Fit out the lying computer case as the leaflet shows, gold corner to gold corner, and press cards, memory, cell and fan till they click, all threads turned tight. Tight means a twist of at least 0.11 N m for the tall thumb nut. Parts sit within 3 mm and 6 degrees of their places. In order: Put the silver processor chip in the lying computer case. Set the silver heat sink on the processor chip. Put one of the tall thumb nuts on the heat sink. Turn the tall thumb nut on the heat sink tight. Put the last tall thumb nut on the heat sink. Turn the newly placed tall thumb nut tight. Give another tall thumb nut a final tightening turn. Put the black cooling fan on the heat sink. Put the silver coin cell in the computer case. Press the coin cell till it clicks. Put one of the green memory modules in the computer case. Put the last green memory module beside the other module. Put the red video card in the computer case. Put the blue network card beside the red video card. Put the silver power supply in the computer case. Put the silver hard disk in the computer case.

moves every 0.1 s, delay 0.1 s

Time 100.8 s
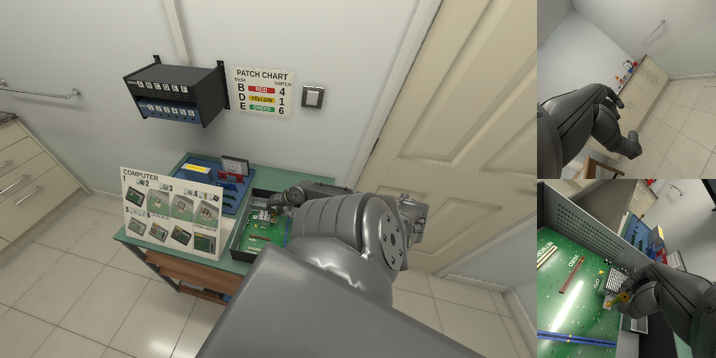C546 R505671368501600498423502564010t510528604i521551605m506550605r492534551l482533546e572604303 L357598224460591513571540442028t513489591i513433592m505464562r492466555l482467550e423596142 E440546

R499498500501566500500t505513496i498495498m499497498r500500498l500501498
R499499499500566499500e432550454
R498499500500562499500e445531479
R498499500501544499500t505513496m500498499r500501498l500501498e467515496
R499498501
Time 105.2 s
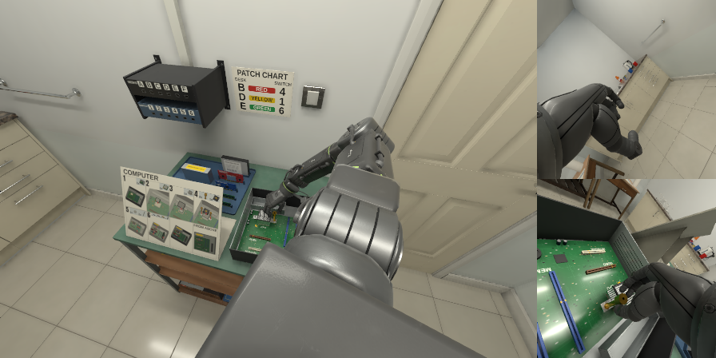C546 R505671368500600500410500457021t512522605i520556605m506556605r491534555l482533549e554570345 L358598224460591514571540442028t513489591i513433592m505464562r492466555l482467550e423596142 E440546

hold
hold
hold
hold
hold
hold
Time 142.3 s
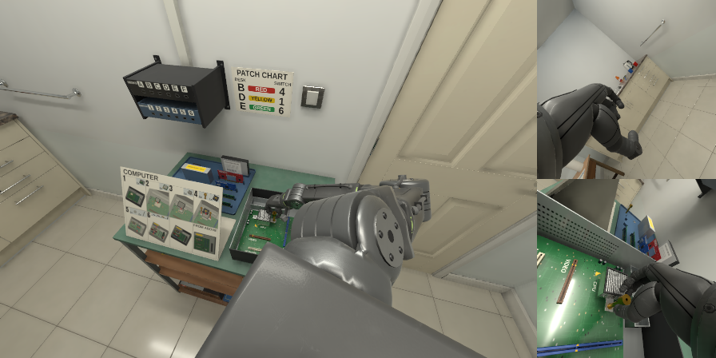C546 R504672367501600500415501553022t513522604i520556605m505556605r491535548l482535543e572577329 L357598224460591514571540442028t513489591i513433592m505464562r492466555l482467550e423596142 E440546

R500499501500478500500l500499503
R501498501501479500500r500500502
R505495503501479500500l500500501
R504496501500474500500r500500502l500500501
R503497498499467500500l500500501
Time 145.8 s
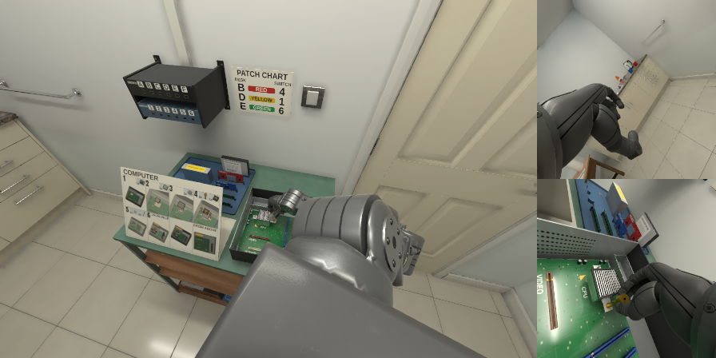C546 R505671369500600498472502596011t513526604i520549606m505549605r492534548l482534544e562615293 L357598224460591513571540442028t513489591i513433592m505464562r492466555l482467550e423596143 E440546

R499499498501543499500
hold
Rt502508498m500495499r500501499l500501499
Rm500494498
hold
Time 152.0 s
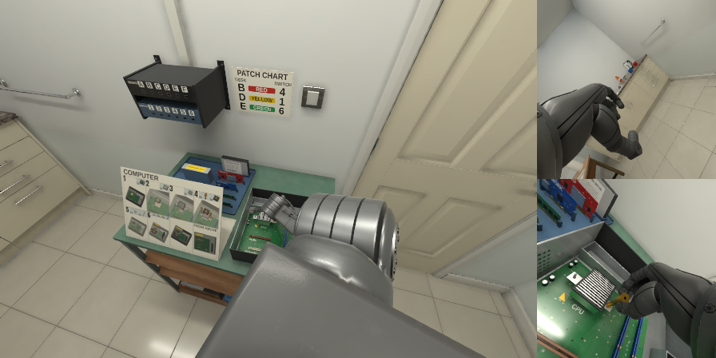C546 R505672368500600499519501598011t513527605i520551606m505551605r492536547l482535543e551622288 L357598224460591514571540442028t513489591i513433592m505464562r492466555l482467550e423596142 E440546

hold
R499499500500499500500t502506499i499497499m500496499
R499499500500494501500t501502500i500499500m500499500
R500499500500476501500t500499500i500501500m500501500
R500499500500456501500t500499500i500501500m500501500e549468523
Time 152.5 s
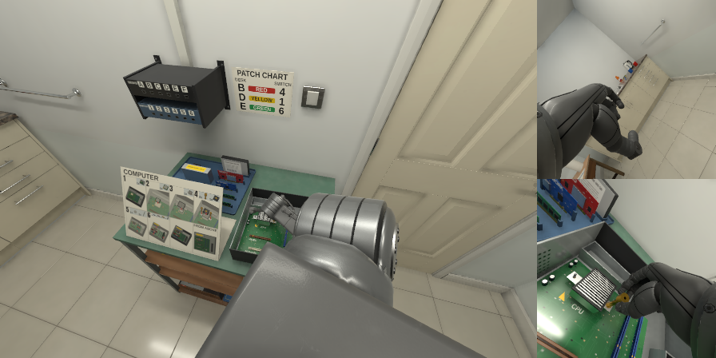C546 R505672368500600499511501599013t512526605i521552606m505552605r492536547l482535543e554621289 L357598224460591514571540442028t513489591i513433592m505464562r492466555l482467550e423596143 E440546

R500499500501441500500t500498500i500502500m500502500
R501499500501436501500t500498500i500503500m500502500
R501500499500435501500t500496500i500504500m500503500
R501500499499437501500r500500501
R501499500500450501500t500499500l500499503
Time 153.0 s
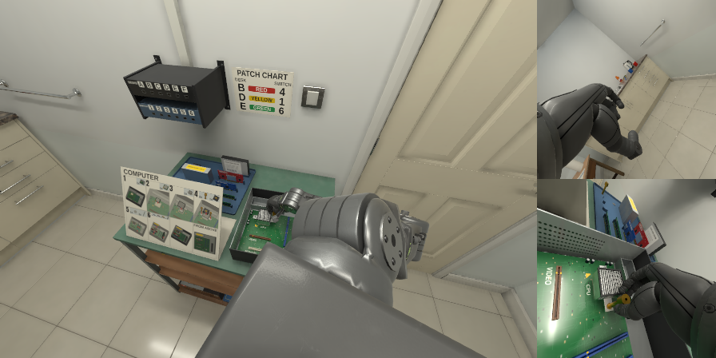C546 R504672368501600499428501569021t512522605i520556606m505556606r492536547l482535543e575593314 L357598224460591514571540442028t513489591i513433592m505464562r492466555l482467550e423596143 E440546

R501498501500465501500r500498505
R500499501500476501500r500499503l500499505
R499499500500479500500r500499505
R502498501501480500500r500499504l501499503
R505495503501480500500t500500499r500499504
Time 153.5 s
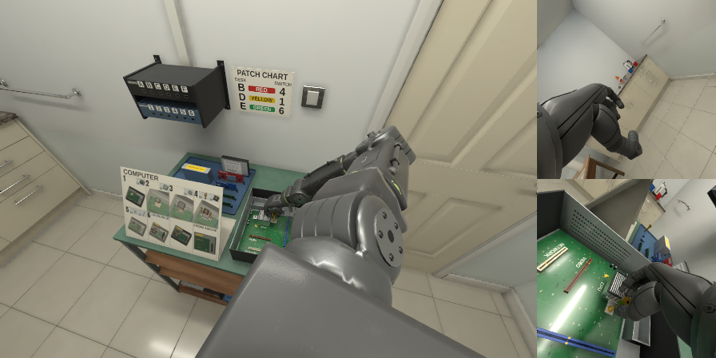C546 R504672368500600500405500532023t513521605i520556606m505556606r492534553l482533549e560565343 L357598224460591513571540442028t513489591i513433592m505464562r492466555l482467550e423596142 E440546

R505496501500477500500r500500502
R503498498499471500500t499502499
R502500497499466499500
R502500496499461499500
R501500498500453499500
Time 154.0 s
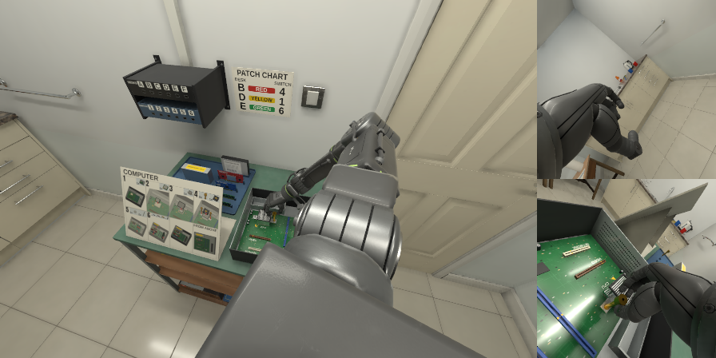C546 R504671368499600500401499489021t512522604i520556606m505556606r492534555l482533550e555566345 L358598224460591514571540442028t513489591i513433592m505464562r492466555l482467550e423596142 E440546

R502501498500449499500
R502501499500461498500
R502500499
hold
hold
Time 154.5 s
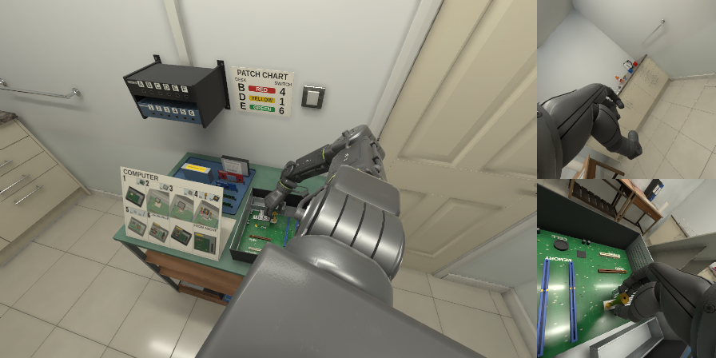C546 R505672368501600500417501444021t512523604i520556606m505556606r492534555l482533550e552572345 L358598224460591513571540442028t513489591i513433592m505464562r492466555l482467550e423596142 E440546

hold
R500499499500501501500t500502500i499494499m500496499
R500499499500502501500t500504500i499493499m500494499
R500500499500503500500i500493500m500495500
R500499499501507500500t500504500i500497500m500496500
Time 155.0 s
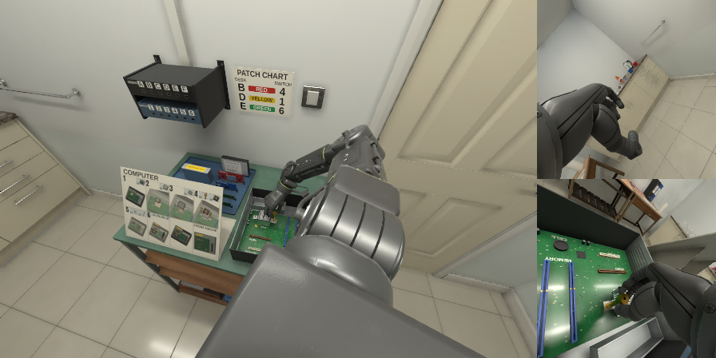C546 R505671368501600500416501446014t512525604i520551606m505551605r492534555l482533550e552572345 L358598224460591513571540442028t513489591i513433592m505464562r492466555l482467550e423596142 E440546

R500499499501524500500t500499500i500501500m500496500
R500499499501542501500t500501500i500499499m500499500
R500499499500548501500t501506498i499495499m500499499
R502500499500544500500t501511497i499493498m500497498r500500497l500500498
R501500499500539500500
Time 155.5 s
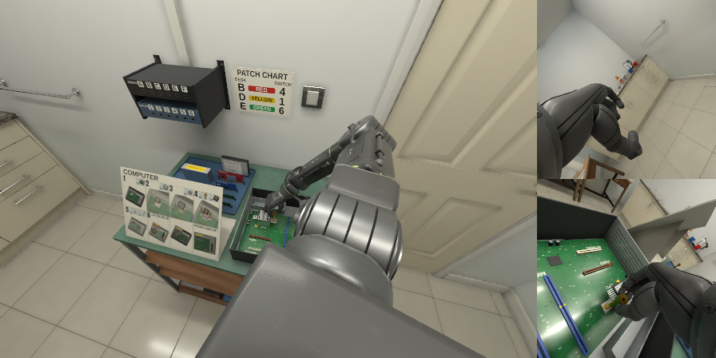C546 R505671368500600500400500493012t511525604i520549605m505549605r492534554l482533549e556565345 L358598224460591513571540442028t513489591i513433592m505464562r492466555l482467550e423596142 E440546

R500500499500535500500t503510498l501500498e511495495
R500500498500532500500r500500498l501501498
R500500497499528499500r500500498
R501499498499527500500t505511497m500499500r500500498l500500498
R502499498500526500500e545550447
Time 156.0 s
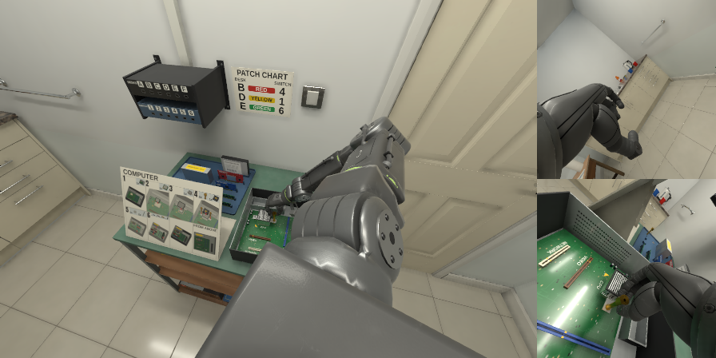C546 R504672368501600499408501539011t508524604i520547605m505548604r492534551l483533546e564568339 L357598224460591513571540442028t513489591i513433592m505464562r492466555l482467550e423596142 E440546

R502499499501533500500t508511497i499497499r500500498l500500498
R501499499501544500500
R501499499501555500500e499598404
R500499499501562500500t506509498i499494499m500497499r500501498l500501499
R500499499501565500500
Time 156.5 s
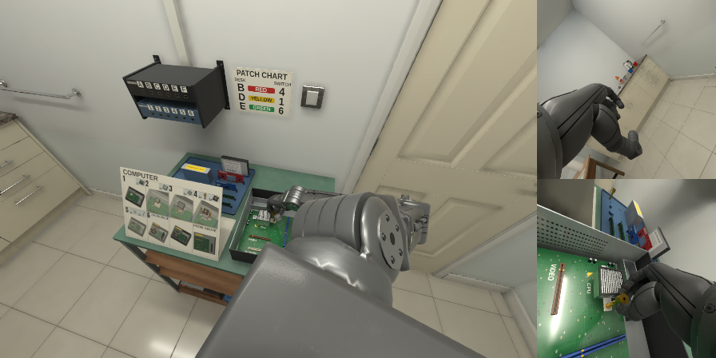C546 R505672368501600498451502587011t512526604i520550606m505549605r492534548l482534544e572603305 L357598224460591513571540442028t513489591i513433592m505464562r492466555l482467550e422596142 E440546

R499499499501566500500e438565446
R498500498501556500500
R498499498501536500500t503508498i498492497r499501499l500501499
hold
hold
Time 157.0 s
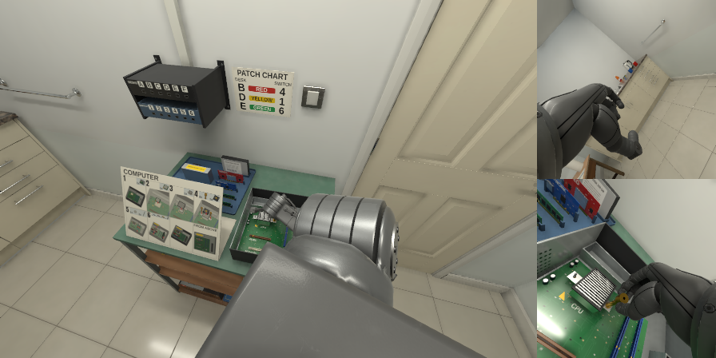C546 R506671368499600499519501598011t512526604i520550606m505550605r491535547l482535543e553621290 L357598224460591513571540442028t513489591i513433592m505464562r492466555l482467550e423596142 E440546

hold
hold
R500499499500500500500
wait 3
Rt502505499i499495498m500497499
Rt500501500i500499500m500499500
Rt500499500i500501500m500501500
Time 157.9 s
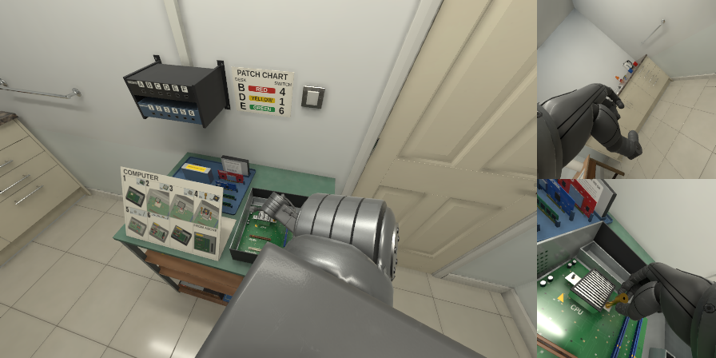C546 R506671368500600498519502598012t512526604i521551606m505550606r491536547l482535542e553621290 L358598224460591514571540442028t513489591i513433592m505464562r492466555l482467550e423596142 E440546

Rt500499500i500501500m500502500
Rt500498500i499502500m500502500
Rt500497500i499502500m500502500
Rt500495500i500507499m500506500r500500501l500500501
Rt501497500i500506499m500507499r500499505l500498504
Ri500503499m500505499r500499504l500499503
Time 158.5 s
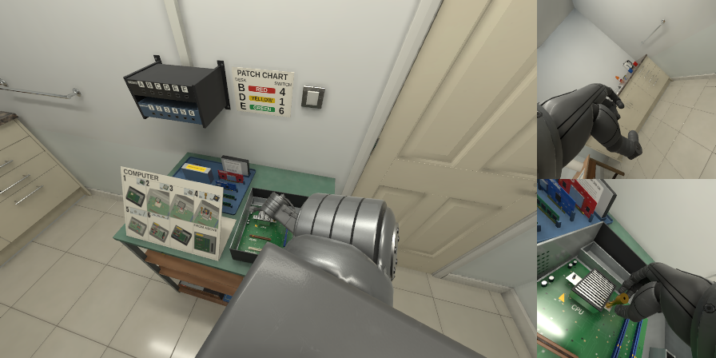C546 R505671368500600499519501598022t512521604i520556606m505556605r491535547l481535543e553621290 L357598224460591514571540442028t513489591i513433592m505464562r492466555l482467550e423596143 E440546

Rm500501500l501499505
Rr500498503l501499503
R500497500l501499503
R500492503502498500500r500499502
R503483511506493502500r500500502l500500501
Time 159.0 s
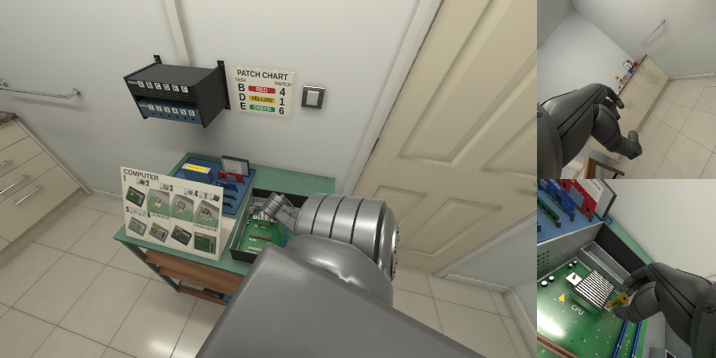C546 R505671368500600499519501598025t512521604i520558605m505558605r491533553l482533549e553621290 L358598224460591514571540442028t513489591i513433592m505464562r492466555l482467550e423596143 E440546

R507475521511486504500l500500501
R511467533515479505500r500501501
R512464543517473503500r500501501
R512465552516470500500e538460540
R510471555513469496500
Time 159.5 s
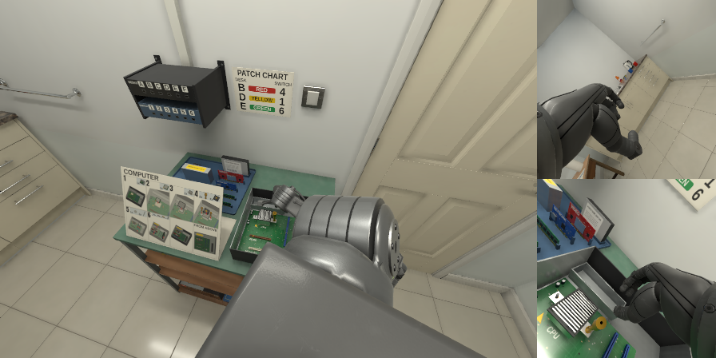C546 R508659381493599516493484598025t513521604i520558605m505558605r491534555l482533550e566611298 L358598224460591514571540442028t513489591i513433592m505464562r492466555l482467550e423596143 E440546

R508480553507472493500
R506487545503478492500
R504493528500487494500
R502496512500494497500
hold
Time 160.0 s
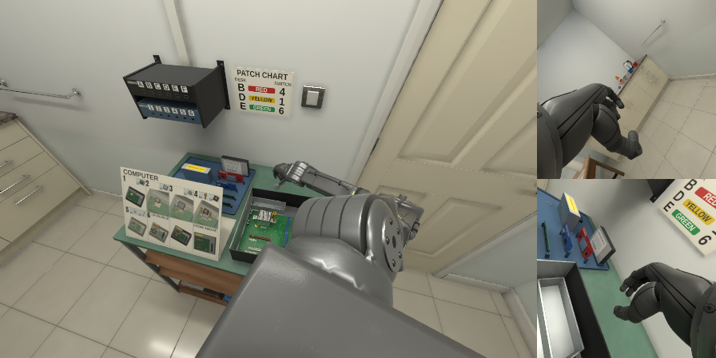C546 R510652400496598521459479589025t513521604i520558605m505558605r491534555l482533550e571595317 L357598224460591513571540442028t513489591i513433592m505464562r492466555l482467550e423596142 E440546

hold
hold
hold
hold
hold
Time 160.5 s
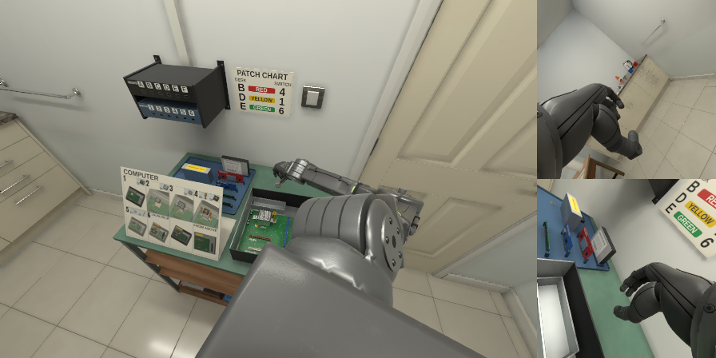C546 R511652400496598521458479588025t513521604i520558605m505558605r491534555l482533550e571595317 L357598224460591513571540442028t513489591i513433592m505464562r492466555l482467550e423596142 E440546

R502499499
R502499499
hold
hold
hold
B501500500
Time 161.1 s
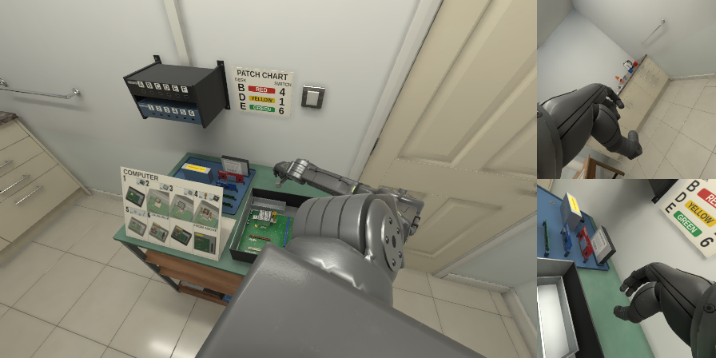C546 R511652400496598521458479588025t513521604i520558605m505558605r491534555l482533550e572594317 L357598224460591514571540442028t513489591i513433592m505464562r492466555l482467550e423596142 E440546

B506500503
B515500507
B525499511
R497501501500500500500 B534499515
B543499519
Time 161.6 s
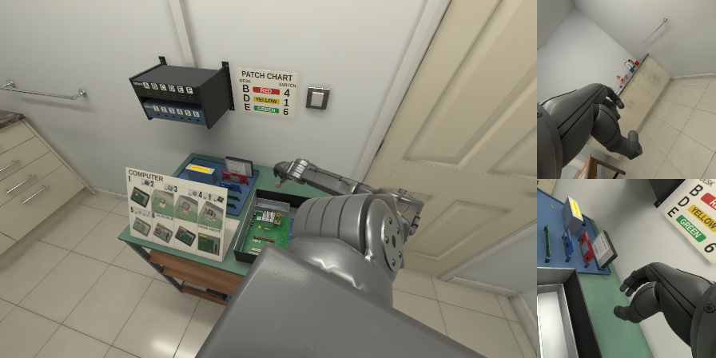C546 R510652401495598522458478588025t513521604i520558605m505558605r491534555l482533550e568595320 L357597224460590514571540442028t513489591i513433592m505464562r492466555l482467550e420596144 E440546

B550499522
B555499524
B559499526
B562500527
B563500528
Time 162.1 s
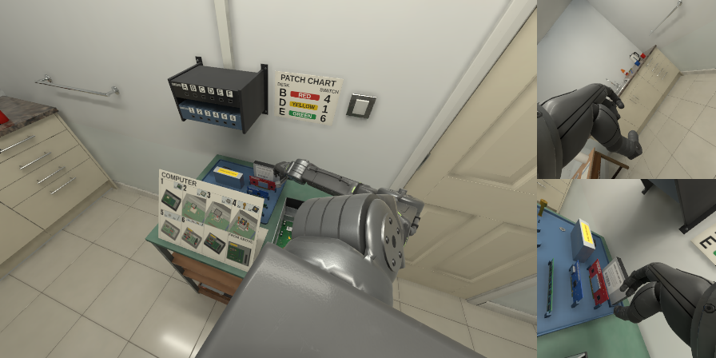C546 R511652400495598521459479588025t513521604i520558605m505558605r491534555l482533550e567595319 L357598224460591514571540442028t513489591i513433592m505464562r492466555l482467550e421596143 E440546

B562500528
B560499527
B557499525
B552499523
B545499520
